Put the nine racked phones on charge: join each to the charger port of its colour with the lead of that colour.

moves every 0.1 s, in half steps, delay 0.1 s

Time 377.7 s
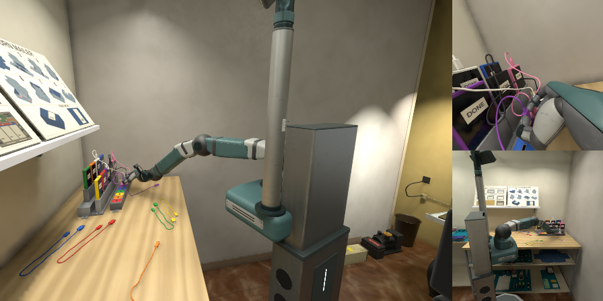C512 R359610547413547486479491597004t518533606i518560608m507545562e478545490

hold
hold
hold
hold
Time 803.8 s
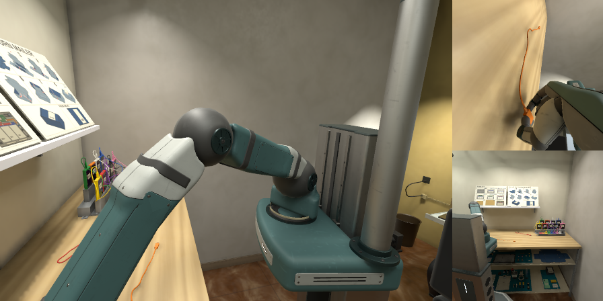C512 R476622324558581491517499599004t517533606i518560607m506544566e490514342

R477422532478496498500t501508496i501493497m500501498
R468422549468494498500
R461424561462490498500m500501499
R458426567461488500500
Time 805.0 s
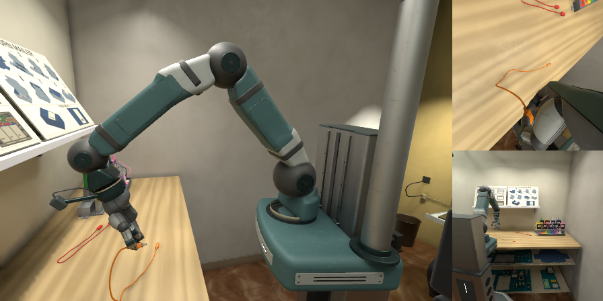C512 R450583365556568452491563577005t517533606i518560607m506545563e499479385

R471466592483480523500
R475464593487480526500
R477462593491480527500
R479460594495478525500
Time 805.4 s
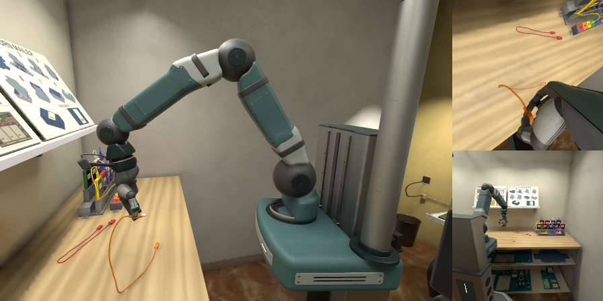C512 R443575386550571450469569566005t517533606i518560607m506545563e506474395

R479456592497476526500
R479452592501474527500
R480448590505474526500
R482446590507474526500
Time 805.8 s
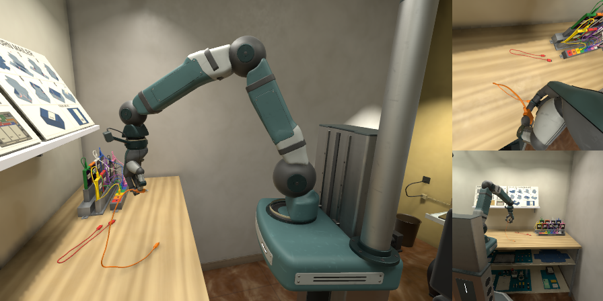C512 R437565410543580458442560555005t517533606i518560607m506545563e515470402

R480444590511472525500
R482442588514472523500
R484442589516474522500
R486442589518474522500
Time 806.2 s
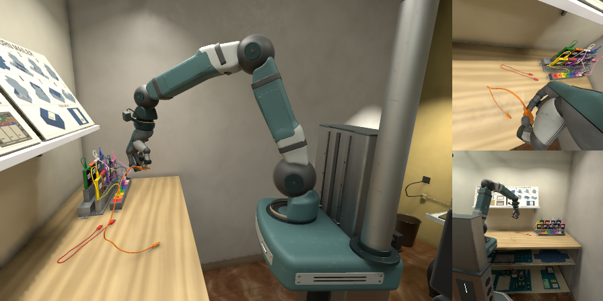C512 R433553429535590474422543546005t517533606i518560607m506545563e520468405

R490440592520474520500
R494442593523474517500
R500444592525476515500
R502444592527478516500
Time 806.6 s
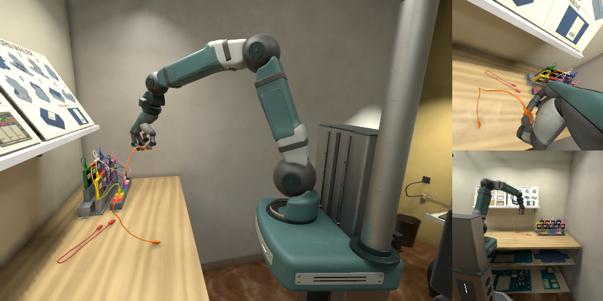C512 R430540449525597495410525535005t517533606i518560607m506545563e523468407

R503446595526482513500
R505450595525486509500
R505452597525488507500
R505454599523490507500
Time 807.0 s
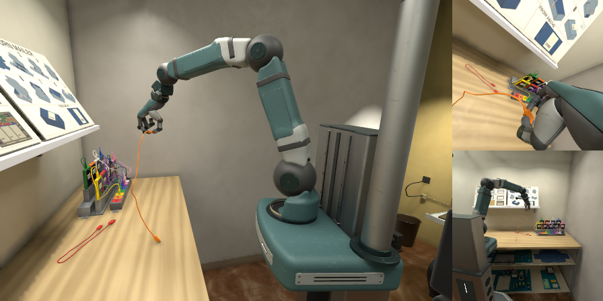C512 R430529470516597516404511527005t517533606i518560607m506545563e525468410

R505456599522494504500
R506458601520498504500
R506460603518500504500
R508462604516502501500
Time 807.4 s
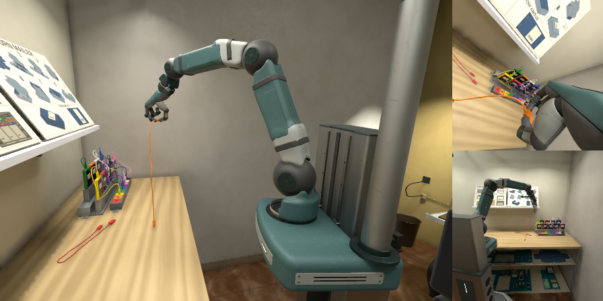C512 R430520489512595530403505524005t517533606i518560607m506545563e522469415

R510464602514504501500
R512466600514504501500
R517466595512504500500
R517470587512504500500
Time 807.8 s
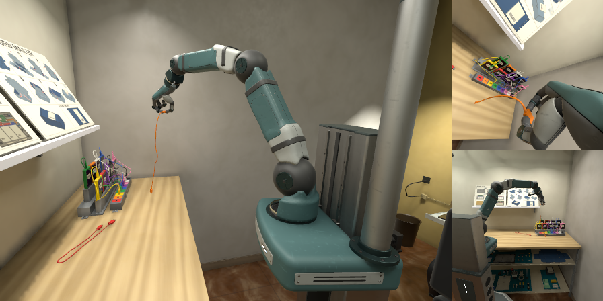C512 R432511513513591540404502527005t517533606i518560607m506545563e516476427

R515478568510502500500
R512484549508502500500
R507490526
R504496509
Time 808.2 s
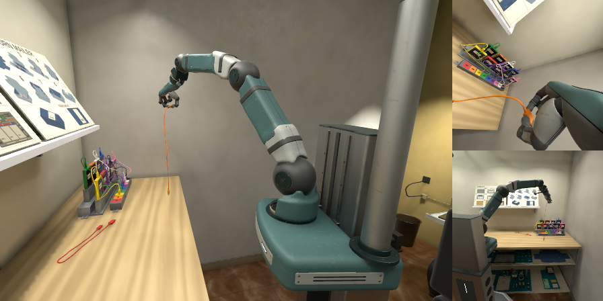C512 R435507526513588545404500529005t517533606i518560607m506545563e514480433

hold
hold
hold
hold
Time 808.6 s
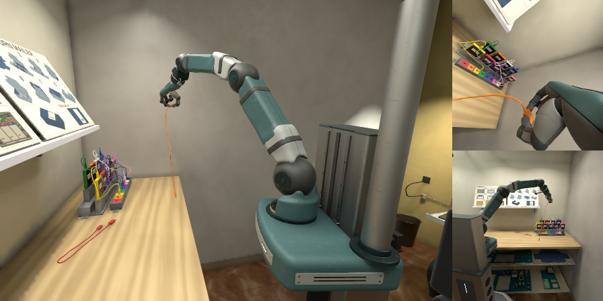C512 R435506527513588545404500529005t517533606i518560607m506545563e514480433

E492500
E468500
E436500
E409500
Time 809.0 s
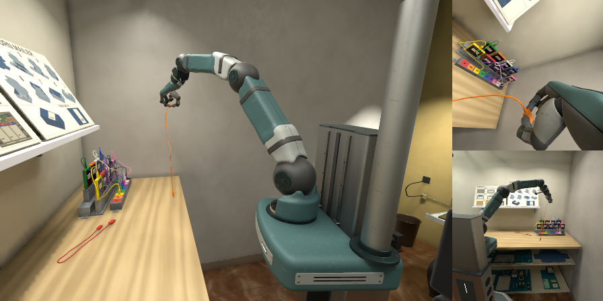C512 R435506527513588545404500529005t517533606i518560607m506545563e514480433

E400500
E413500
E444500
hold
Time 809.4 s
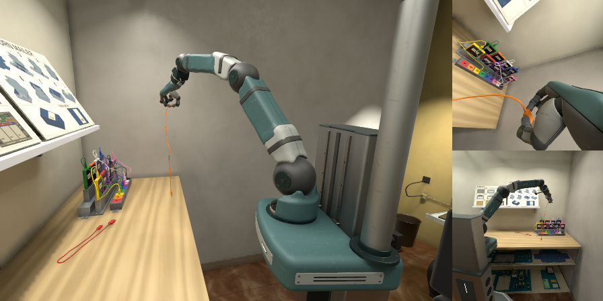C512 R435506527513588545404500529005t517533606i518560607m506545563e514480433

hold
hold
hold
hold
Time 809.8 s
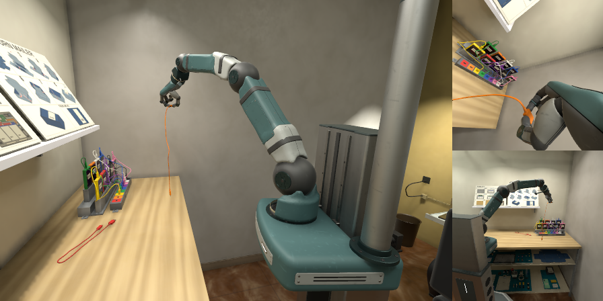C512 R435506527513588545404500529005t517533606i518560607m506545563e514480433

hold
hold
hold
hold
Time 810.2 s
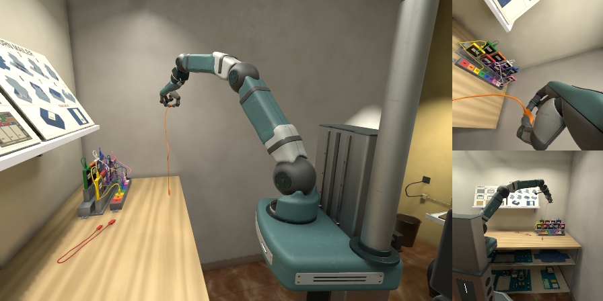C512 R435506527513588545404500529005t517533606i518560607m506545563e514480433

hold
hold
hold
hold
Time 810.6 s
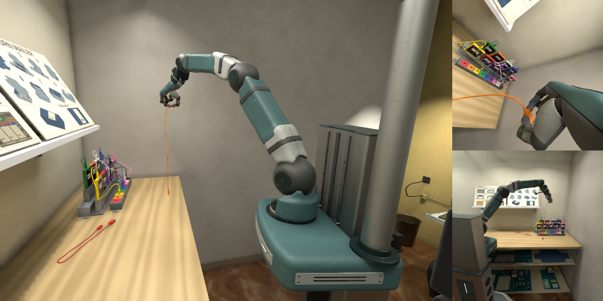C512 R435506527513588545404500529005t517533606i518560607m506545563e514480433

hold
hold
hold
hold
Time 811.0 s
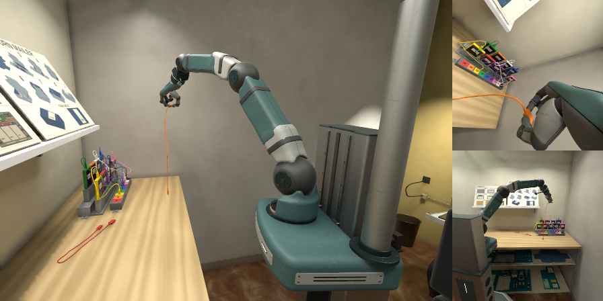C512 R435506527513588545404500529005t517533606i518560607m506545563e514480433

hold
hold
hold
hold
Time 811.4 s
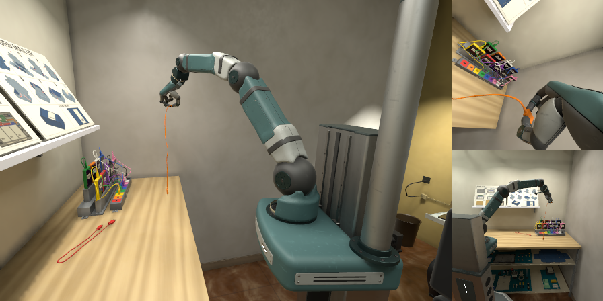C512 R435506527513588545404500529005t517533606i518560607m506545563e514480433

hold
B499500500
B490500500
B474500500
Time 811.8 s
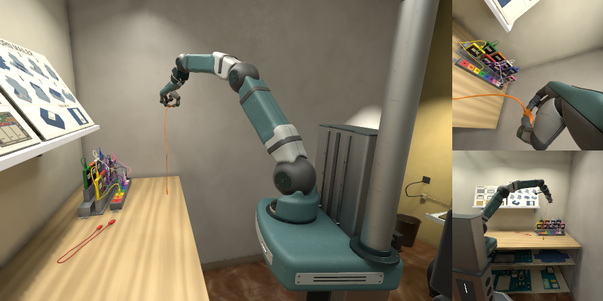C512 R435506527513588545404500529005t517533606i518560607m506545563e514480433

B459500500
B450500500
B447500500
B451500500
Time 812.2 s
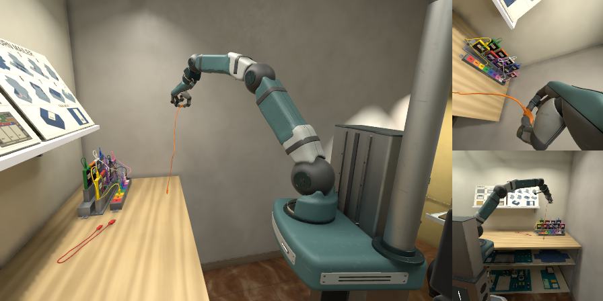C512 R454506527513588545404500529005t517533606i518560607m506545563e535480434

B461500500
B476500500
B492500499
B500500492
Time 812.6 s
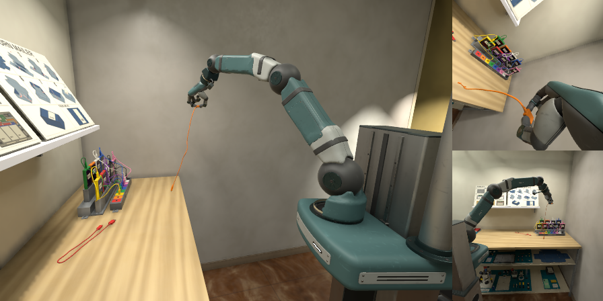C512 R469506528513588545404499529005t517533606i518560607m506545563e546480434

B501500480
R505500502 B500500467
B500500456
R498500501 B500500447
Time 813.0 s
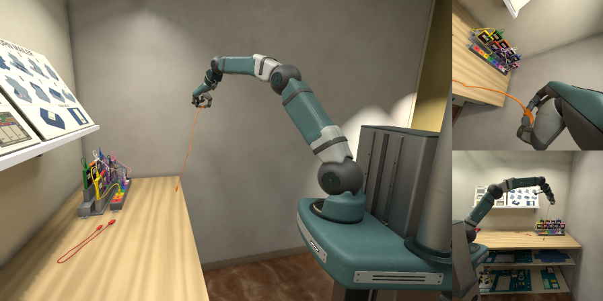C512 R476506534516588545406500534005t517533606i518560607m506545563e549480437

R498500501 B500500439
B500500432
B500500427
R500500500 B500500424
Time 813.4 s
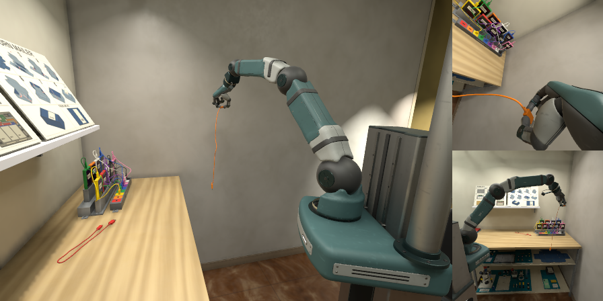C512 R502506554524588541413500550005t517533606i518560607m506545563e557480445

B500500423
B500500422
B500500424
B500500428
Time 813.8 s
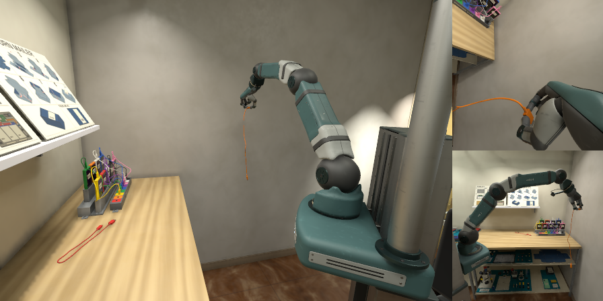C512 R541507571532588534427500569005t517533606i518560607m506545563e569480452

B500500435
B500500443
B500500451
R498498499 B500500461
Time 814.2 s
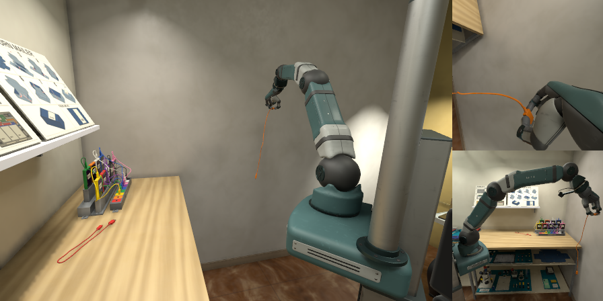C512 R580507579539588527444500583005t517533606i518560607m506545563e583480457

B500500473
R498500499 B500500484
R496500498 B502500494
B511500500
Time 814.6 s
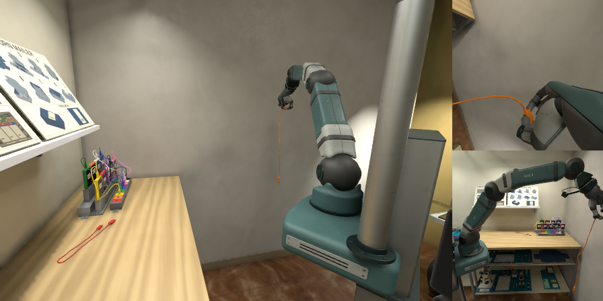C512 R593507579541588524450500587005t517533606i518560607m506545563e586480457

B526500502
B540500501
B551500501
B557500501
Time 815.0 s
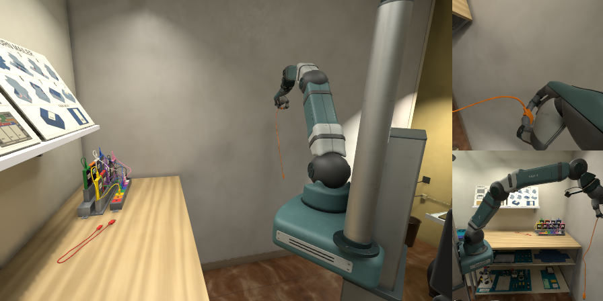C512 R583506587541588524450500587005t517533606i518560607m506545563e574480468

B559500501
B556500501
B550500500
B539500500
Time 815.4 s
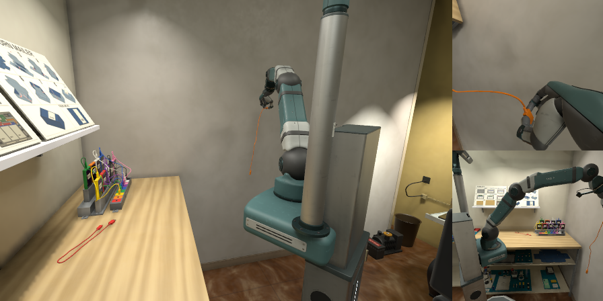C512 R564507604541588524450500586005t517533606i518560607m506545563e556480484

B525500500
B511500501
B502500506
B499500516
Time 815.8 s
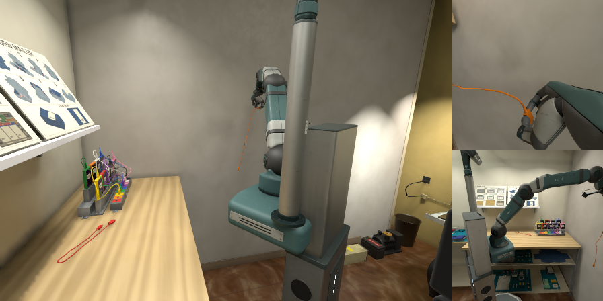C512 R557507610541588524450500586005t517533606i518560607m506545563e551480488

B499500529
R495500502 B500500540
B500500550
R498500499 B500500559
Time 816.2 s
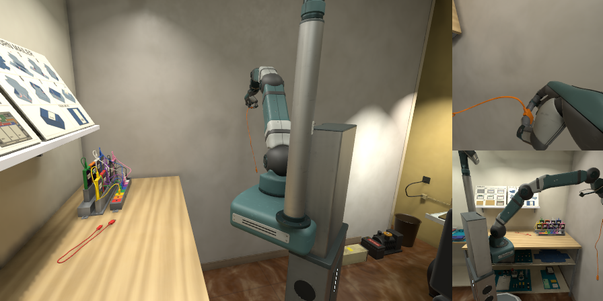C512 R540506609538588528442500581005t517533606i518560607m506545563e544480487

R498500499500500500500 B500500567
B500500572
B500500576
B500500578
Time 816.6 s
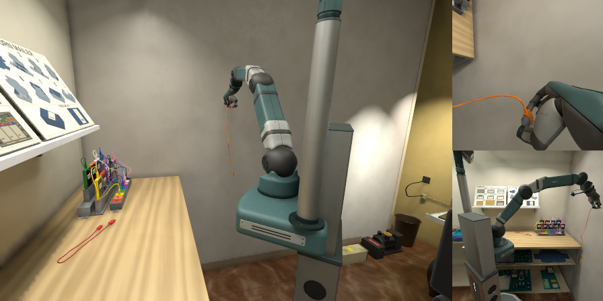C512 R503507601532588535426500567005t517533606i518560607m506545563e531480482

B500500579
R499500498 B500500577
B500500573
B500500568
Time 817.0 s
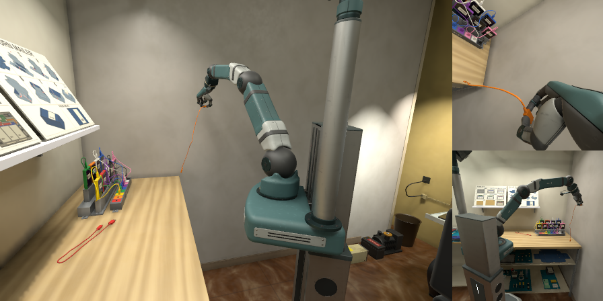C512 R464507582523588541412500548005t517533606i518560607m506545563e520480473

B500500562
B500500554
R500500500 B500500544
R501500502 B500500533
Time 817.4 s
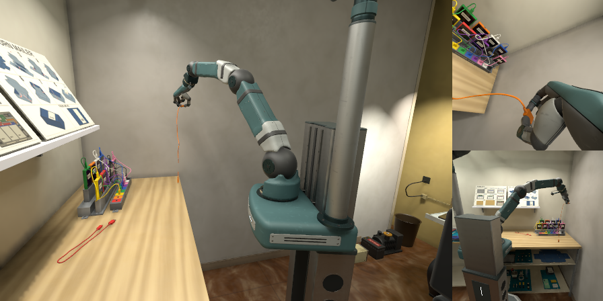C512 R440507565516588544406500534005t517533606i518560607m506545563e514480467

R501500502 B500500522
B500500510
R503498501 B506500501
B517500499
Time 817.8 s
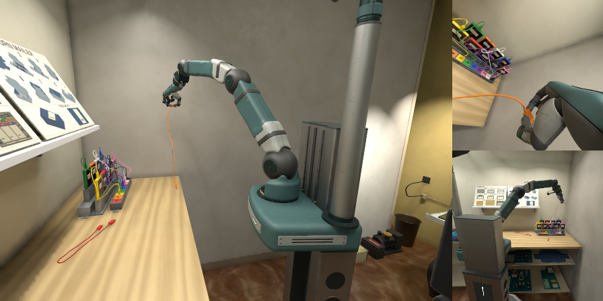C512 R431507556512588546404500527005t517533606i518560607m506545563e511480464

R496502499 B523500499
B519500500
hold
hold
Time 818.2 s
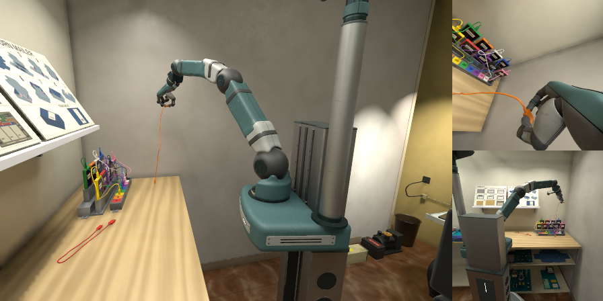C512 R422507556513588546404500527005t517533606i518560607m506545563e503480464

hold
hold
hold
hold
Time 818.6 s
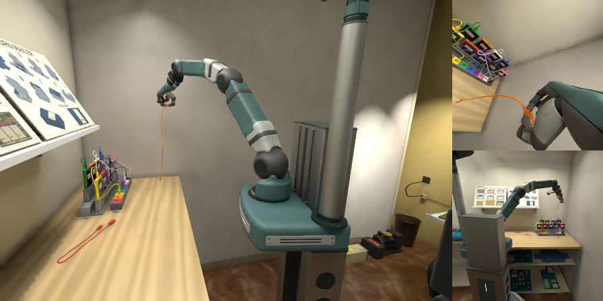C512 R423507556513588546404500527005t517533606i518560607m506545563e503480464

hold
hold
hold
hold
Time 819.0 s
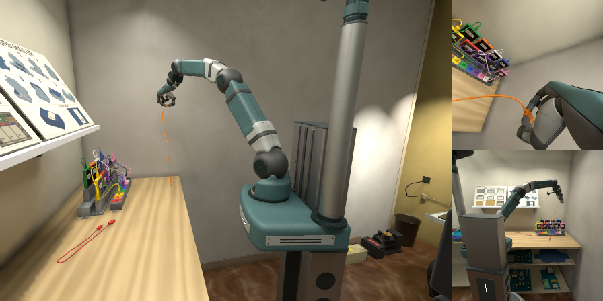C512 R423507556513588546404500527005t517533606i518560607m506545563e503480464

hold
hold
hold
hold
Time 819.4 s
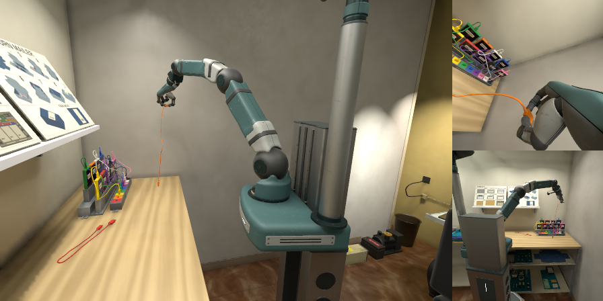C512 R423507556513588546404500527005t517533606i518560607m506545563e503480464

hold
hold
hold
hold
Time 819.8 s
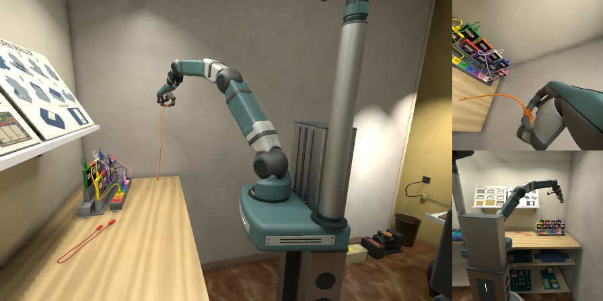C512 R423507556513588546404500527005t517533606i518560607m506545563e503480464

hold
hold
hold
hold
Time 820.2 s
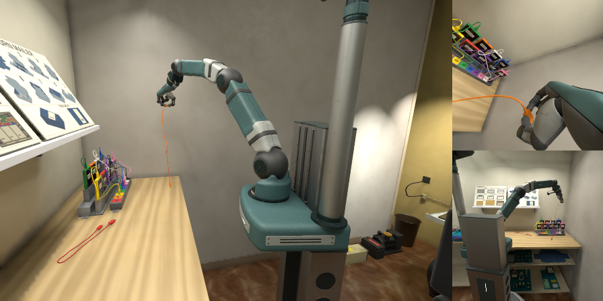C512 R423507556513588546404500527005t517533606i518560607m506545563e503480464

hold
hold
hold
hold
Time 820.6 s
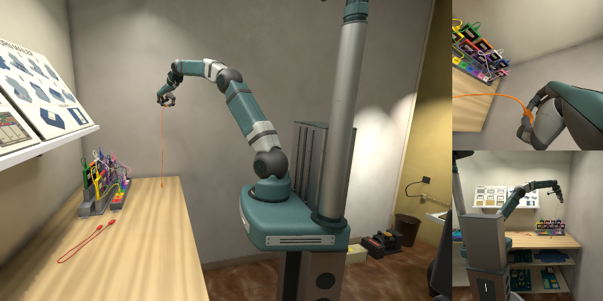C512 R423507556513588546404500527005t517533606i518560607m506545563e503480464

hold
hold
hold
R505520496t502508497
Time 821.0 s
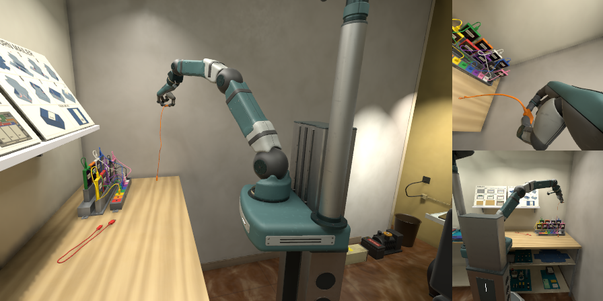C512 R423507556513588546404500527005t517533606i518560607m506545563e503480464

R510542491t502509496i501492496
R509556481
R500560473500498500500t502510496i502491496
R481560460500494500500
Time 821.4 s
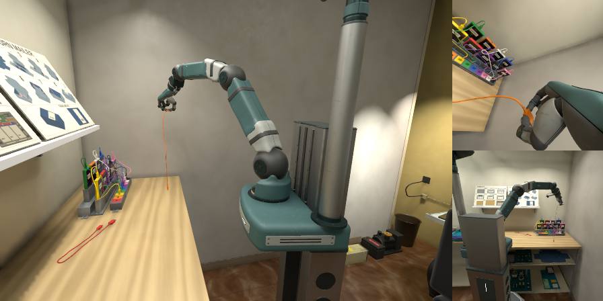C512 R425514554512588546404500527005t518533606i518560607m506545563e506477460

R464558446500490500500
R454558435498488501500
R451564432497490503500
R450572434495496510500
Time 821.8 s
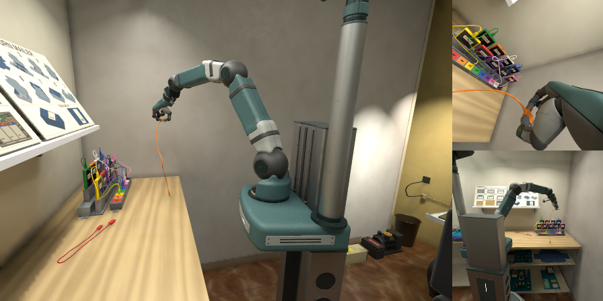C512 R418527543509588546402499521004t518533607i519560608m506545563e507475456

R451576438493504517500
R454580441488508521500
R460584446484512524500
R463590449482518529500
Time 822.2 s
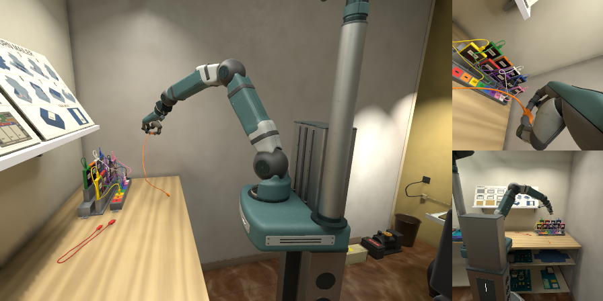C512 R408543530500591541403490522004t518533607i519560608m506545563e504475453

R466592452479522534500
R472588457476524537500
R478586463475526539500
R483580472473528540500
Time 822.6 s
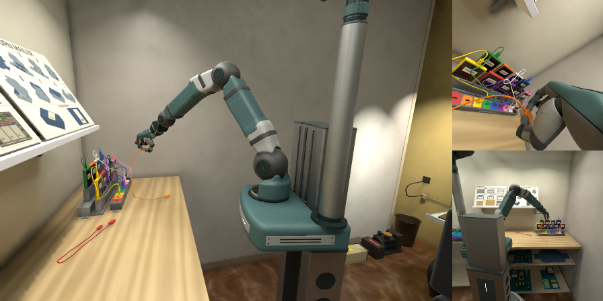C512 R401563520483595528412473540004t518533607i519560608m506545563e499477453

R486576477471528541500
R488570481470526543500
R486566483470524543500
R482562489469522541500
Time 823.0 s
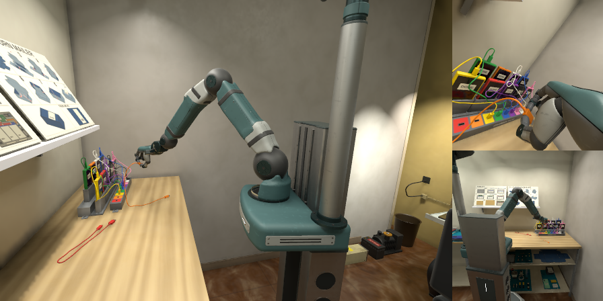C512 R397579514459590514433460563004t518533607i519560608m506545563e492483456

R479560492467520542500
R477556495467520542500
R475552495467518542500
R474550498465516542500
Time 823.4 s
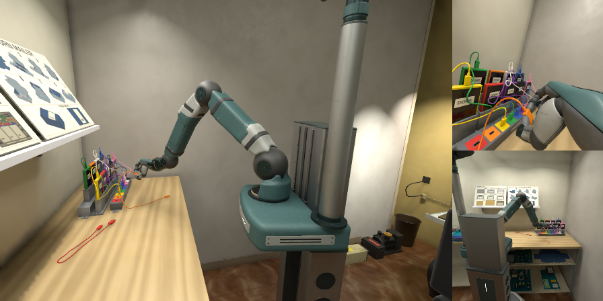C512 R390593511431573501461462584004t518533607i519560608m506545563e481497463

R472550498465514542500
R470550499465512542500
R468548498466510540500
R463540497473506534500
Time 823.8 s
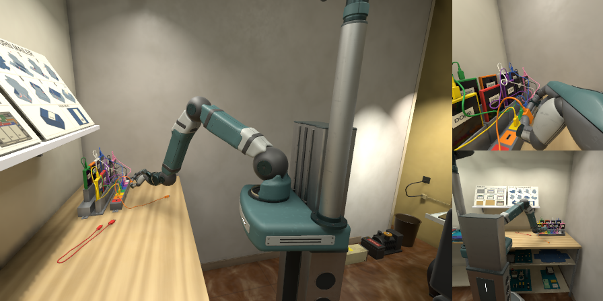C512 R383603511412547493479476595004t518533607i519560608m506545563e472513466

R457534497481502525500
R456524495488498514500
R458516492
R460510494498496501500
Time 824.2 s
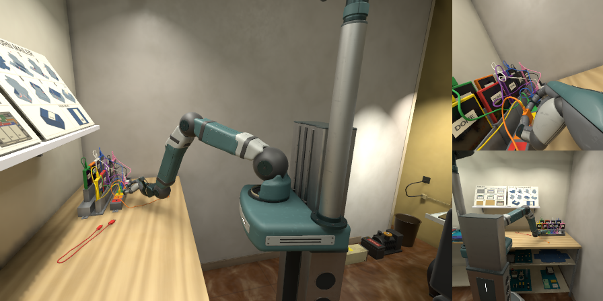C512 R374609509406531488483486598004t518533607i519560608m506545563e467524466

R465508494500496500500
R480506498
hold
hold
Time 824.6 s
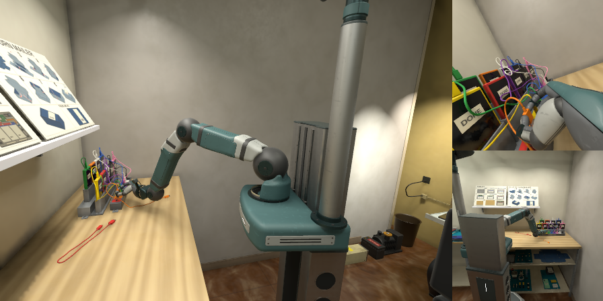C512 R368611508406531486481486597004t518533607i519560608m506545563e465527465

hold
hold
hold
hold
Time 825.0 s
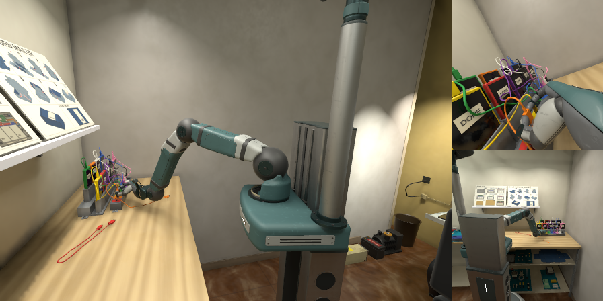C512 R368610508406531486481486597004t518533607i519560608m506545563e465527465

hold
hold
hold
hold
